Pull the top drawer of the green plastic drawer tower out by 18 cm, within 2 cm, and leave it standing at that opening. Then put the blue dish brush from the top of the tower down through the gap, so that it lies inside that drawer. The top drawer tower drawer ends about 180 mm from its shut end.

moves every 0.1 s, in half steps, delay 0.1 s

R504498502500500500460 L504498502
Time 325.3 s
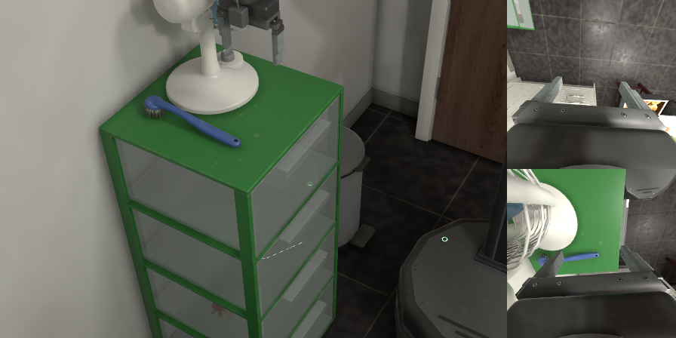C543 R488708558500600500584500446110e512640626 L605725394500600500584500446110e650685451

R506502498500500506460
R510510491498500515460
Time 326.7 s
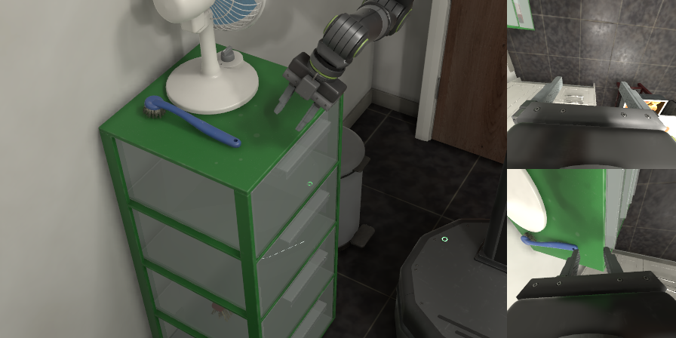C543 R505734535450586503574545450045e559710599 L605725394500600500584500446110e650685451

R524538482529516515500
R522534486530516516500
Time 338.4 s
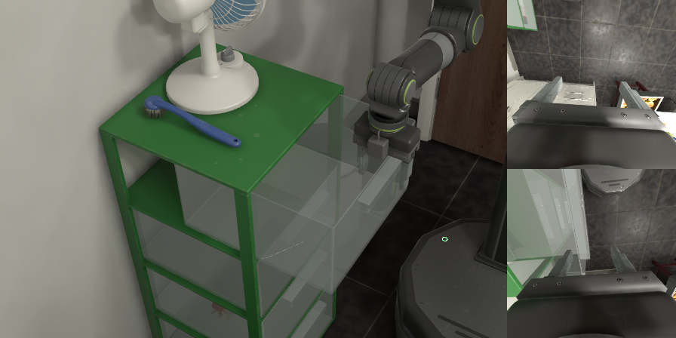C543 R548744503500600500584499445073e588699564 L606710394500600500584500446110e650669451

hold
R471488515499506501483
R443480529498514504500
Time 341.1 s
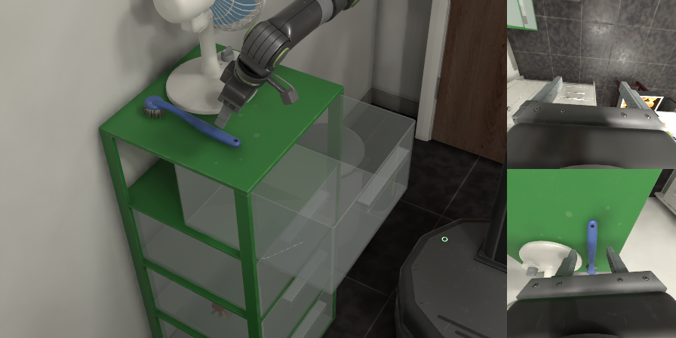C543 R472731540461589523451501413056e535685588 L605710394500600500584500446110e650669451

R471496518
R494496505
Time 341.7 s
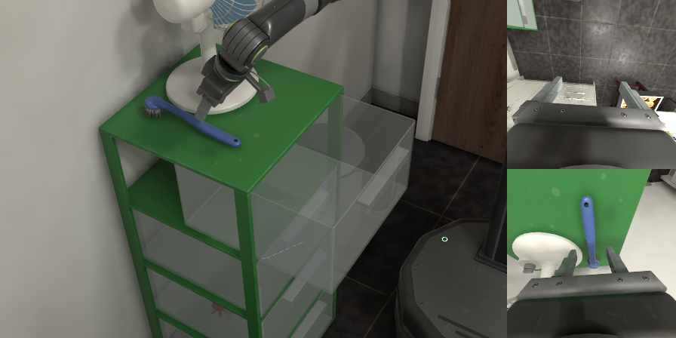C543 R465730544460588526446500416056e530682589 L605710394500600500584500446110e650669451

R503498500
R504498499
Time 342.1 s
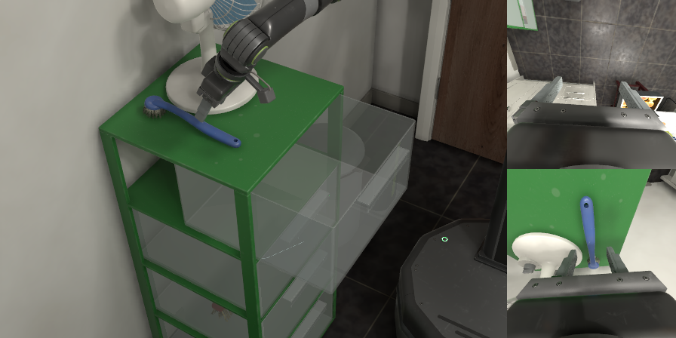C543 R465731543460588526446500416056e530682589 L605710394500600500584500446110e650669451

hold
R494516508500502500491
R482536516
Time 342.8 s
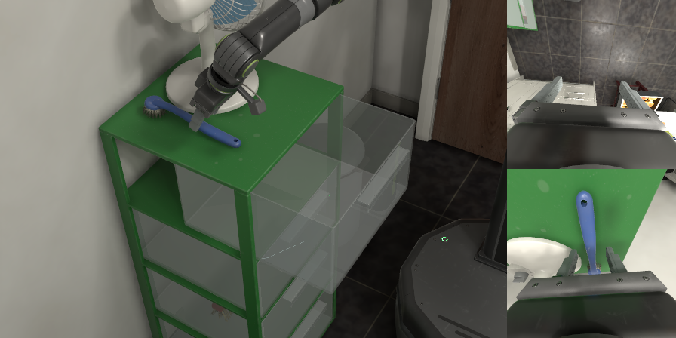C543 R460741547461588526445501417047e530682587 L605710394500600500584500446110e650669451

R493522507499500501460
R497514505499500501467
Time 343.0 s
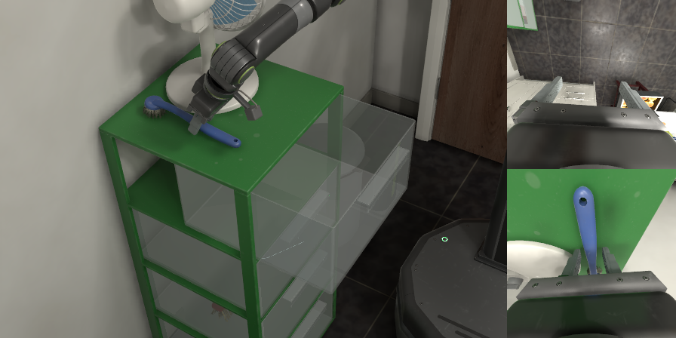C543 R458745548461588526445500416034e530682586 L605710394500600500584500446110e650669451

hold
R501506504
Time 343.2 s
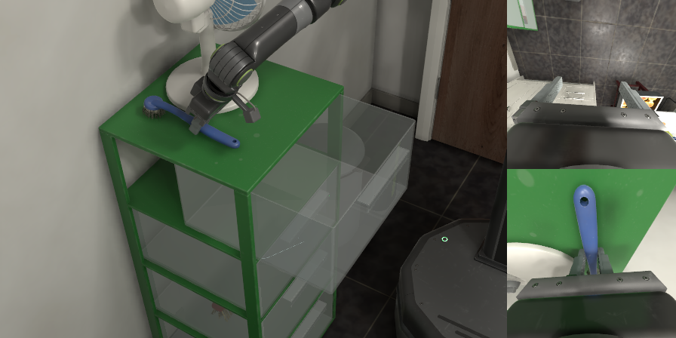C543 R457746548460588525445499416022e530682585 L605709394500600500584500446110e650669451

R501506504501500499500
hold
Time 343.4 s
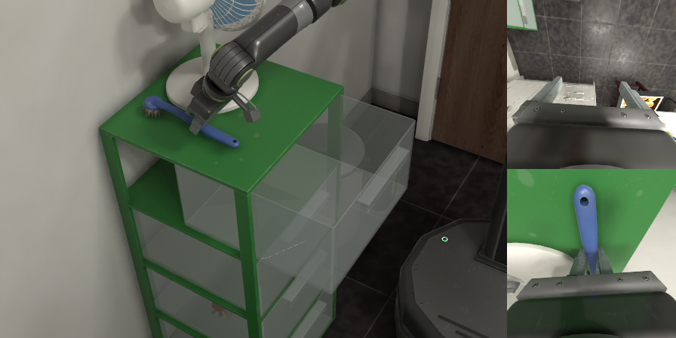C543 R457746548460588525445499416022e530682585 L606710394500600500584500446110e650669451

R501502504
R510484502
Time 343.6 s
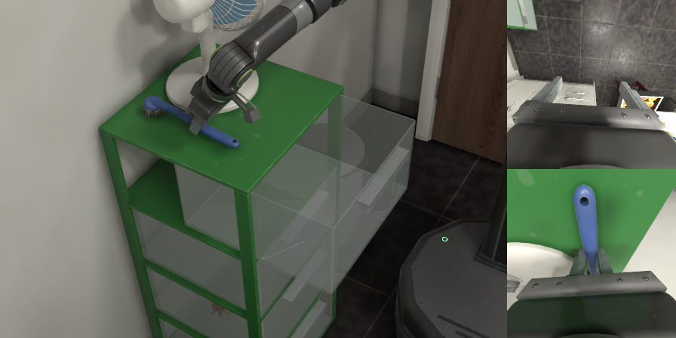C543 R457746548460588526445500416022e530682585 L606710394500600500584500446110e650669451

R521462500500498500500
R540448494500488500500
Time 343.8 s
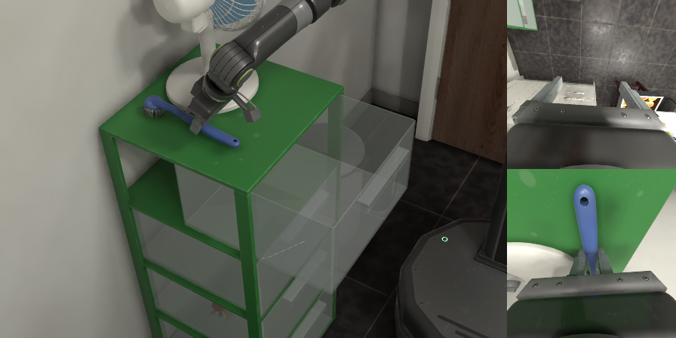C543 R458745548461588526445500416022e530682586 L605710394500600500584500446110e650669451

R559452488500478500500
R560470487500470500500
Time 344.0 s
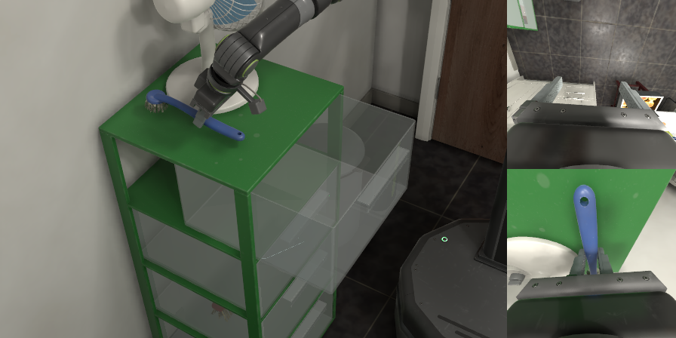C543 R461740548460588524449500414022e531683590 L605710394500600500584500446110e650669451

R555488486500464500500
R549498486500462500500
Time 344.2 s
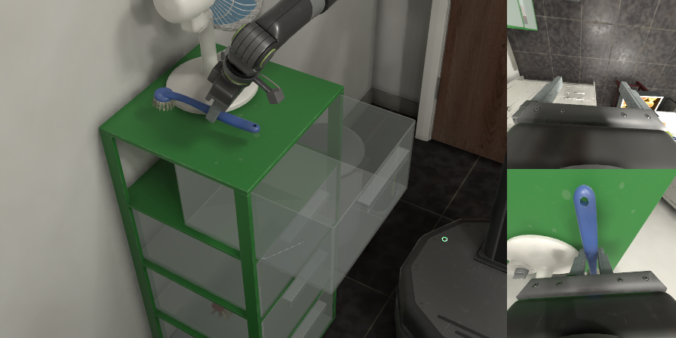C543 R468736546457588519459500409022e535684595 L605709395500600500584500446110e650670451

R546500486500464500500
R548498485500464500500
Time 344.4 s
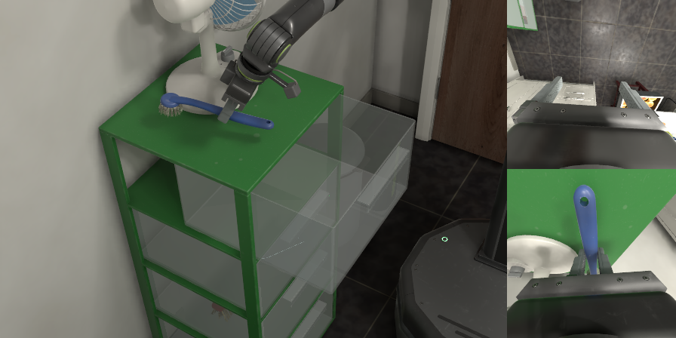C543 R473736544455588512473500404022e539685599 L606710394500600500584500446110e650669451

R551498485500464500500
R552498486500462500500
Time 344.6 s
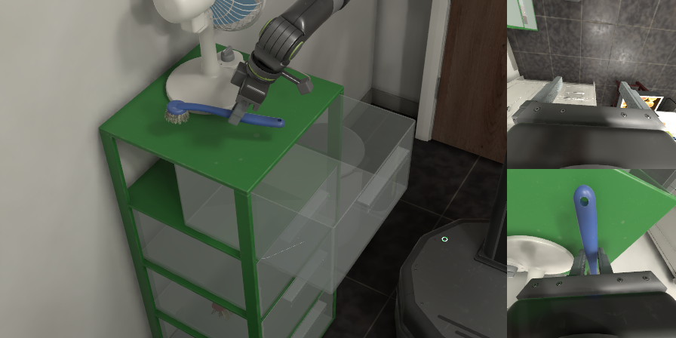C543 R478736542454589506487500401022e543687602 L605710394500600500584500446110e650669451

R552498486499462501500
R550498488499464501500
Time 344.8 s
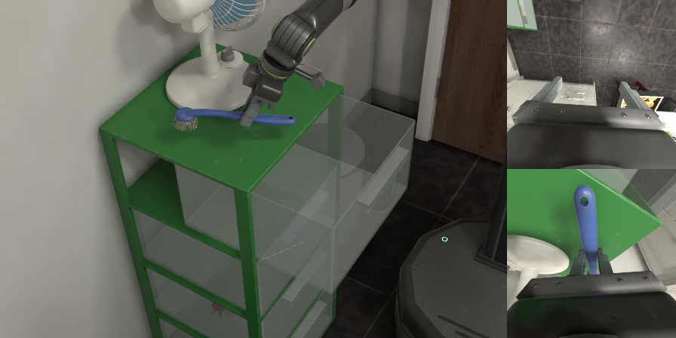C543 R484736541454589499502500400022e547688604 L605710394500600500584500446110e650669451

R550498488500464500500
R551498485500464500500
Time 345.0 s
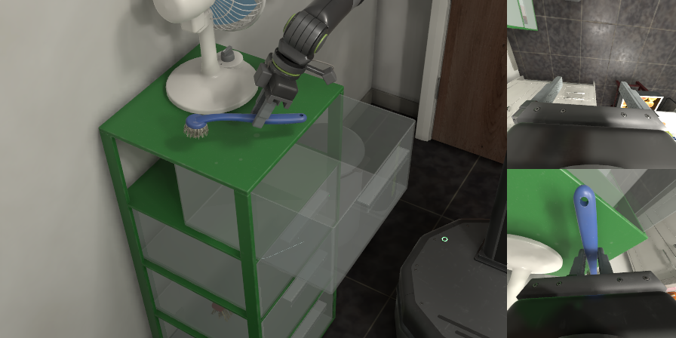C543 R489736539454588492516500401022e551688607 L605709394500600500584500446110e650669451

R551498485500464500500
R552498486500462500500
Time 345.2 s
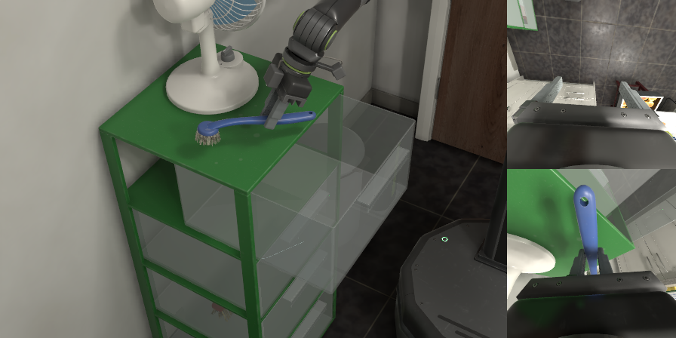C543 R495736537455588486530500405022e555689609 L605710394500600500584500446110e650669451

R552498489500462500500
R553498488499464501500
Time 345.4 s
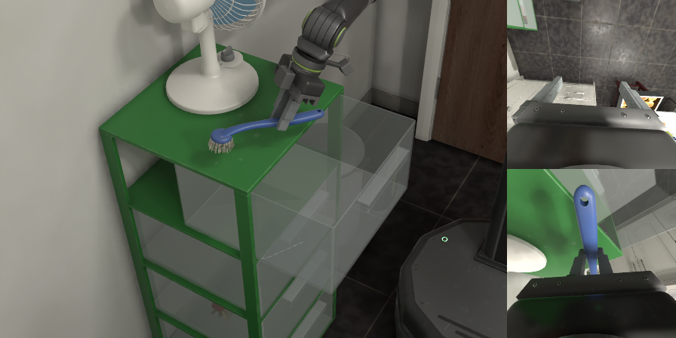C543 R500736536458588479544500410022e559689611 L605710394500600500584500446110e650669451

R552498486499464501500
R552498486500464500500
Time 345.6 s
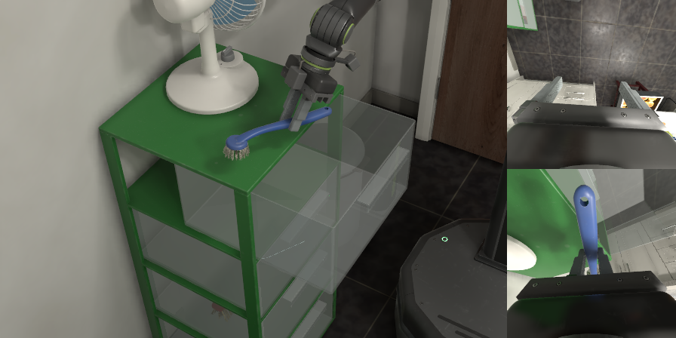C543 R506736534461588473556500417022e563690613 L605710394500600500584500446110e650669451

R555498486500464500500
R560502487500464500500
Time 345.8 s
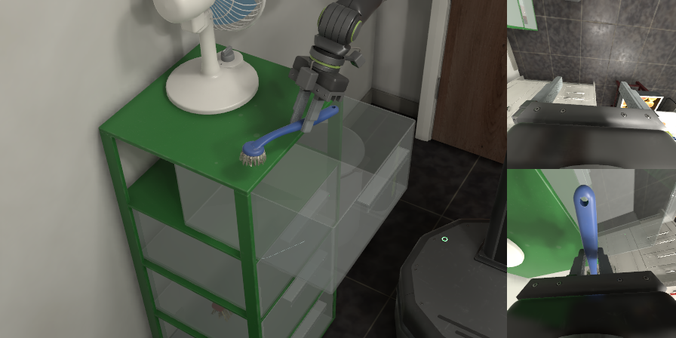C543 R511736532465588468567500426022e566690614 L605710394500600500584500446110e650669451

R563508487500466500500
R553524491500478500500
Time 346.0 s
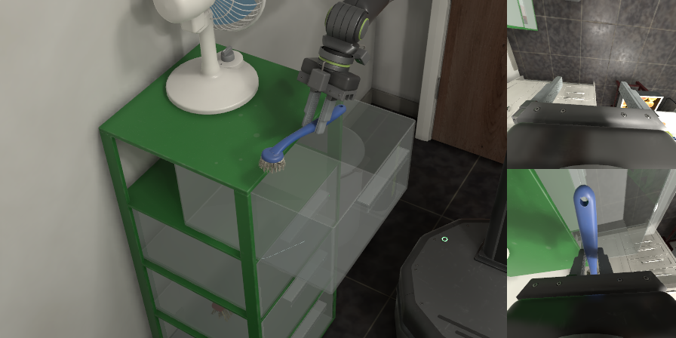C543 R518736531470588464577500436022e570691615 L605710394500600500584500446110e650669451

R539538492500490500500
R523528496500496500500
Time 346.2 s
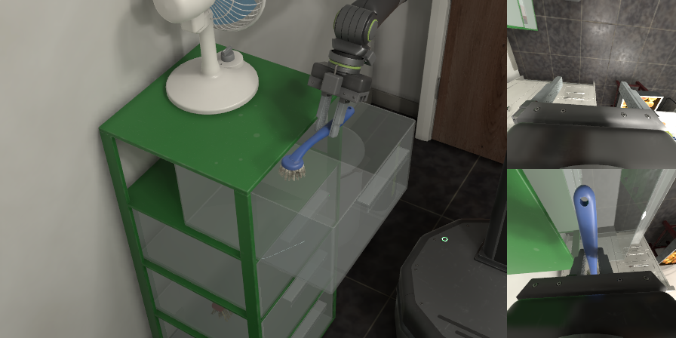C543 R524739529474588461583500444022e576692614 L605710394500600500584500446110e650669451

hold
R501500501
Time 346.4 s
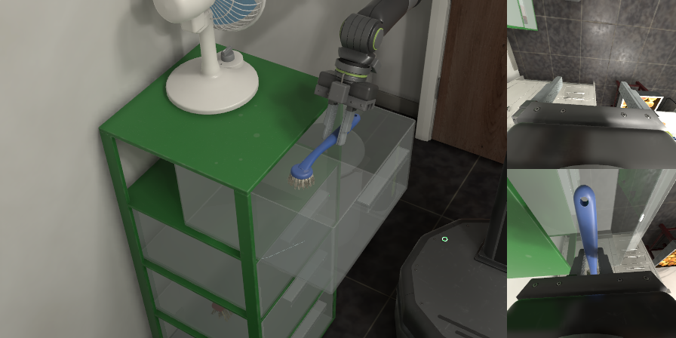C543 R527742529474588461584500445022e580693612 L605710394500600500584500446110e650669451

hold
hold
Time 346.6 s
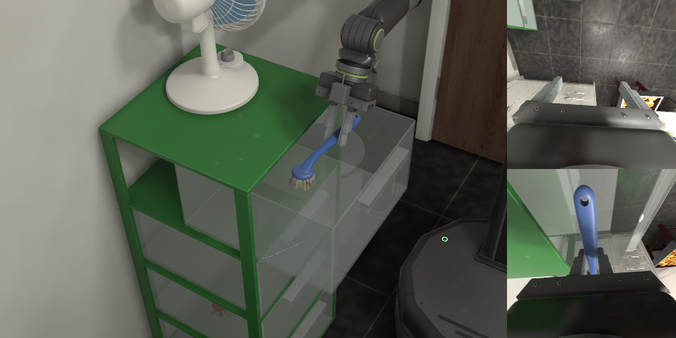C543 R527743528475588461584500445022e580693612 L605710394500600500584500446110e650669451

hold
R501534501497500500500
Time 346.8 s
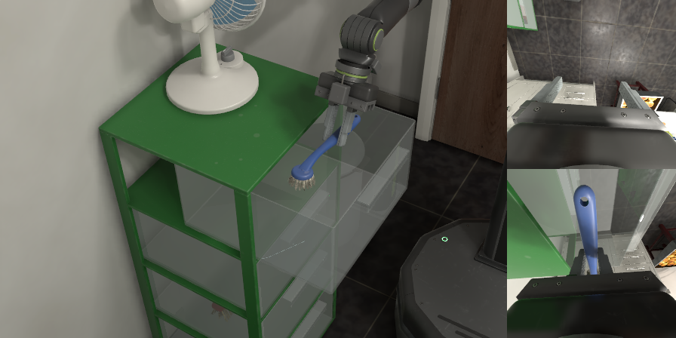C543 R527743529475588461584500445022e580693612 L605710394500600500584500446110e650669451

R500572500
R501592499
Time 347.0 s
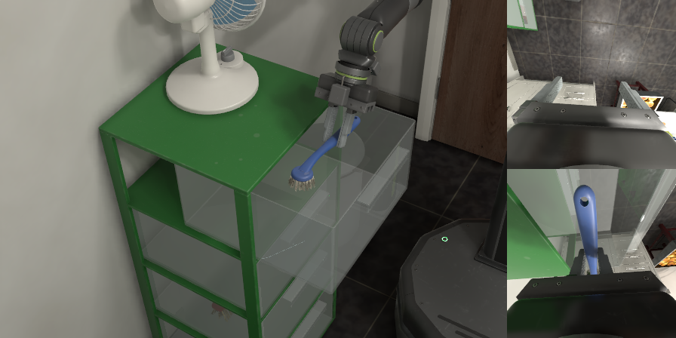C543 R526746529475588460584499445022e581693611 L605710394500600500584500446110e650669451

R503600500
R503604500
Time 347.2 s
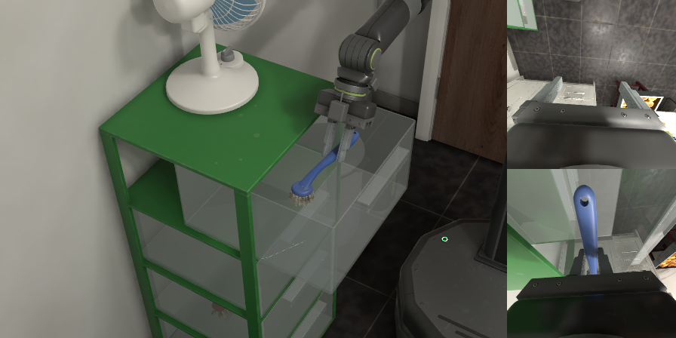C543 R526756528475588460584499445022e583694609 L605710394500600500584500446110e650669451

R501604501
R501602501
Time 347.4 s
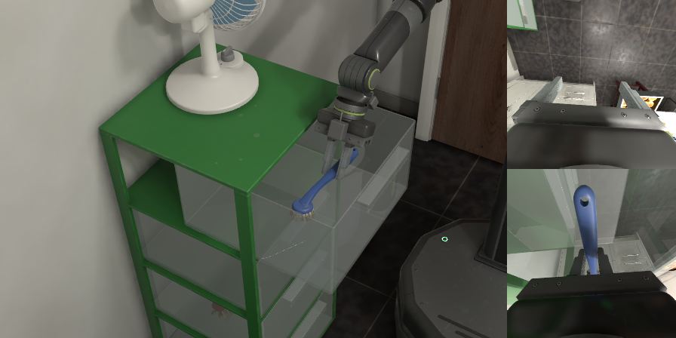C543 R526769528475588460584499445022e583696605 L605710394500600500584500446110e650669451

R503602503
R503588503
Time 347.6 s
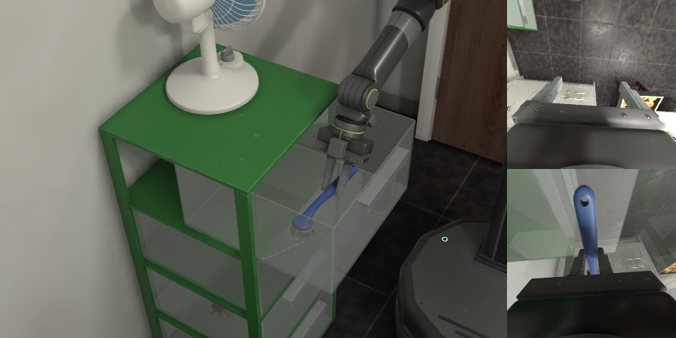C543 R526780528475588460584499445022e581697600 L605710394500600500584500446110e650669451

R503570503
R503544503
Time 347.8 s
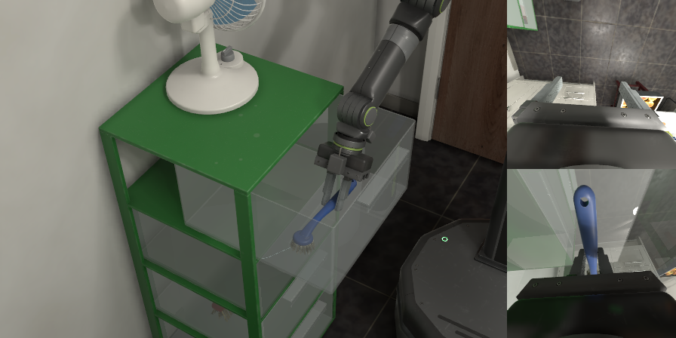C543 R526791528475588460584499445022e579698595 L605710394500600500584500446110e650669451

R503526503
R501516501
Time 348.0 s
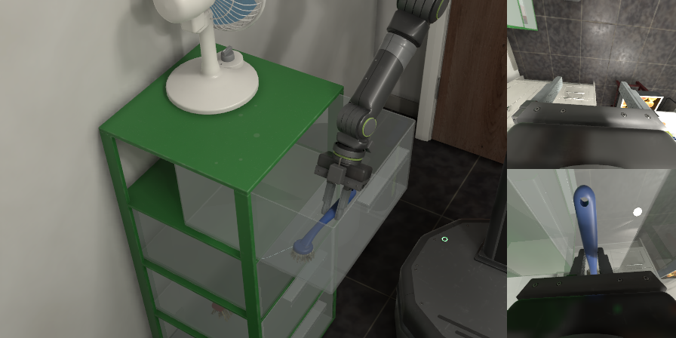C543 R526797528475588460584499445022e577699591 L605710394500600500584500446110e650669451

R501510501
hold
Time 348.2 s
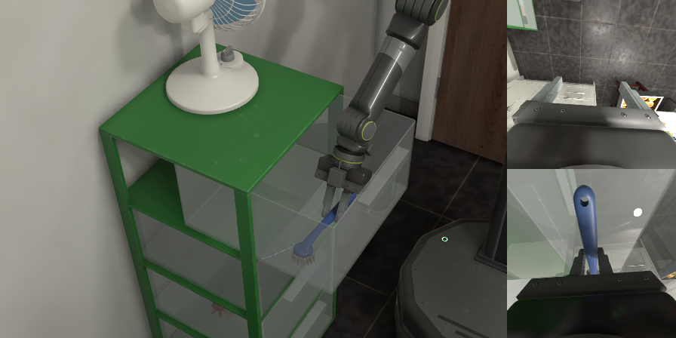C543 R527799528475588460584499445022e576699589 L605710394500600500584500446110e650669451

R501500501
hold
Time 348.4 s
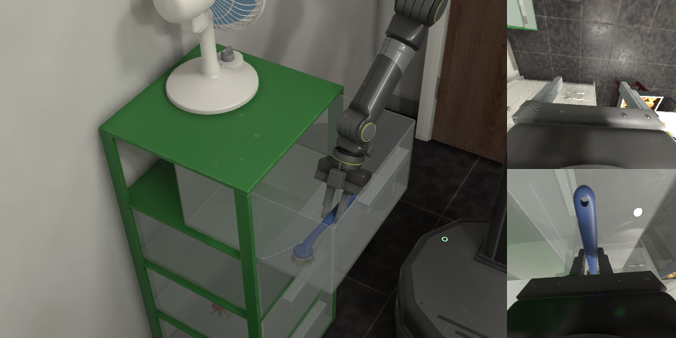C543 R526799528475588460584499445022e576699589 L605710394500600500584500446110e650669451

hold
R501500501500500500528
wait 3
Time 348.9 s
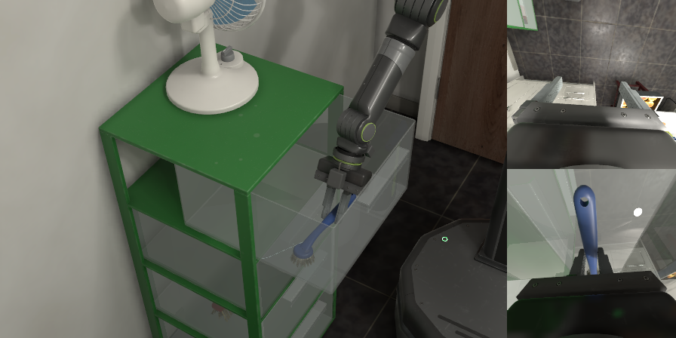C543 R526800528475588460584499445027e575699589 L605710394500600500584500446110e650669451

hold
hold
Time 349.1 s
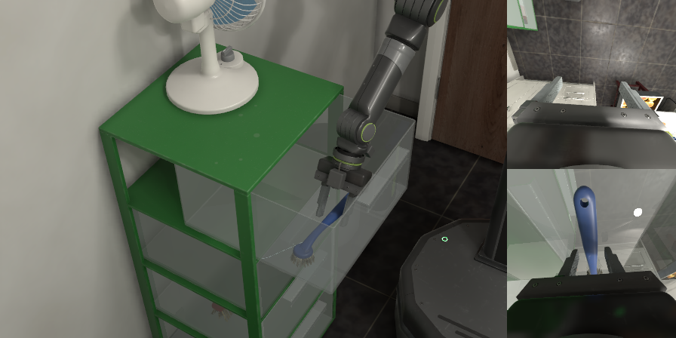C543 R526800528475588460584499445050e575699589 L605710394500600500584500446110e650669451

R501486499
R499466496
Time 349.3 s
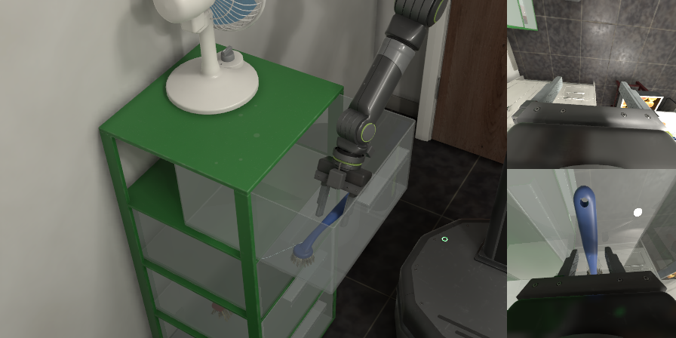C543 R526799528475588460584499445050e575699589 L605710394500600500584500446110e650669451

R498444494
R495424494
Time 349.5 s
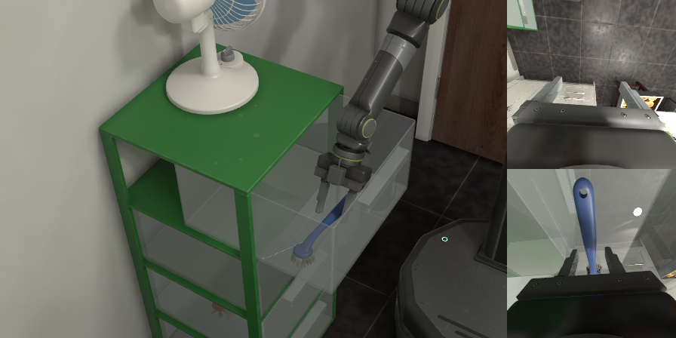C543 R526795527475588460584499445050e577699591 L605710394500600500584500446110e650669451

R495410494
R498404494
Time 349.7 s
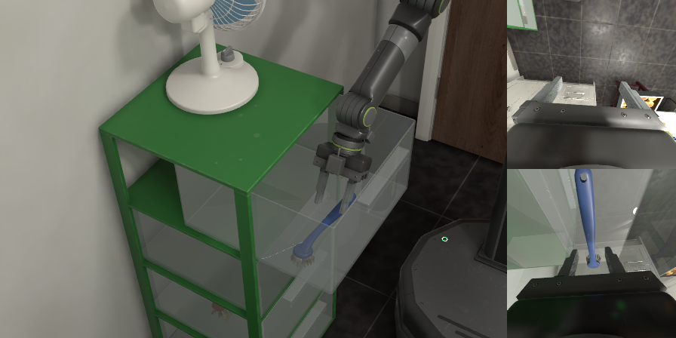C543 R525785527475588460584499445050e579698595 L605710394500600500584500446110e650669451

R498400494
R496400496
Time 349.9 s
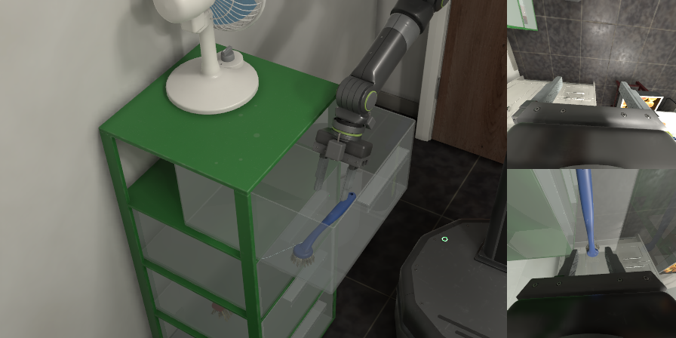C543 R525775526475588460584499445050e581697600 L605710394500600500584500446110e650669451

R497400497
R499398496
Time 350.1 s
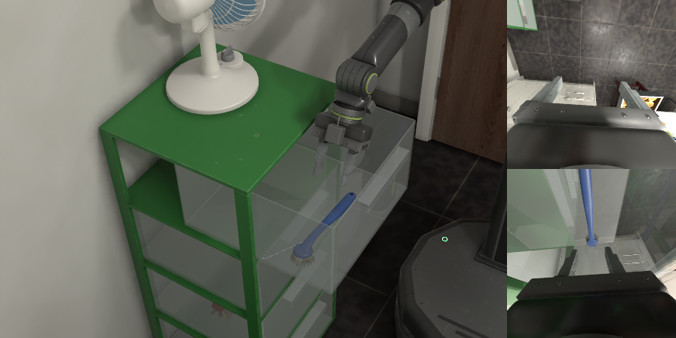C543 R525763526474588460584499445050e581696604 L605710394500600500584500446110e650669451

R499400496
R499402496
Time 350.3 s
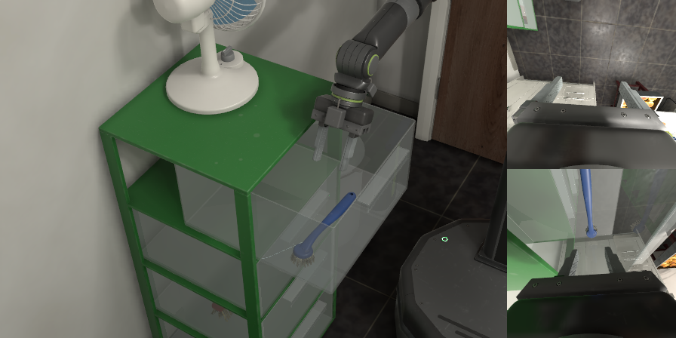C543 R524752525474588460584499445050e581695607 L605710394500600500584500446110e650669451

R497410497
R499424496
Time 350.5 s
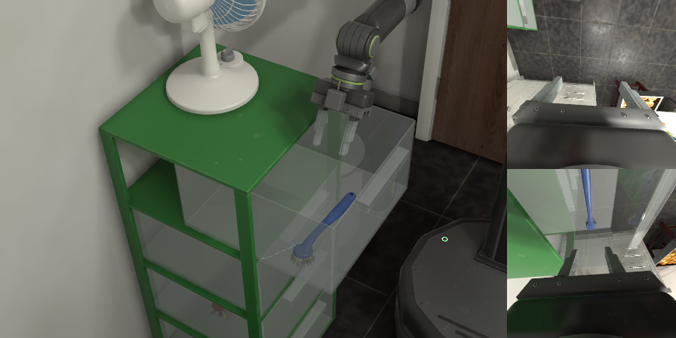C543 R524742525474588460584499445050e578694609 L605710394500600500584500446110e650669451

R500448497
R500476500
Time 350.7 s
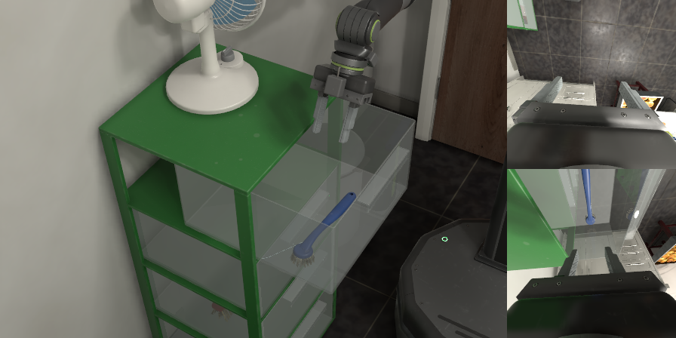C543 R524734524474588460584499445050e575694610 L605710394500600500584500446110e650669451

hold
hold
